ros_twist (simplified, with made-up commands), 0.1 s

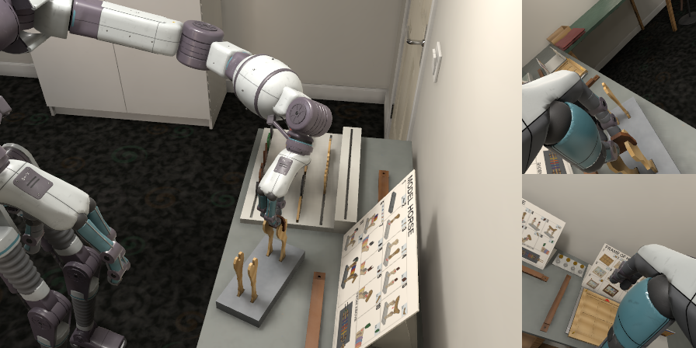R 600 -478 532, 1 0 -100, 100 0 1, 119, tips 21 -14 152, 30 130 154, 6 130 155. L 747 35 170, -1 -4 -100, 21 98 -4, 4, tips 21 -45 153, 33 -68 155, 8 -69 155. Base. Camera 1032 -919 1152, -24 72 -65, 95 30 -2

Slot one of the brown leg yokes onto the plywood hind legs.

right_twist: {linear: {x: 0.000, y: 0.000, z: 0.000}, angular: {x: 0.00, y: 0.00, z: 0.00}}
right_gripper: {position: 0.119}
right_thumb: {thumb_x: 0.000, thumb_y: 0.000, thumb_z: 0.000}
right_index: {index_x: 0.000, index_y: 0.000, index_z: 0.000}
right_middle: {middle_x: 0.000, middle_y: 0.000, middle_z: 0.000}
left_twist: {linear: {x: 0.000, y: 0.000, z: 0.000}, angular: {x: 0.00, y: 0.00, z: 0.00}}
left_gripper: {position: 0.006}
left_thumb: {thumb_x: 0.000, thumb_y: 0.025, thumb_z: 0.000}
left_index: {index_x: 0.000, index_y: -0.025, index_z: 0.000}
left_middle: {middle_x: -0.005, middle_y: -0.026, middle_z: 0.000}
cmd_vel: {linear: {x: 0.000, y: 0.000}, angular: {z: 0.00}}
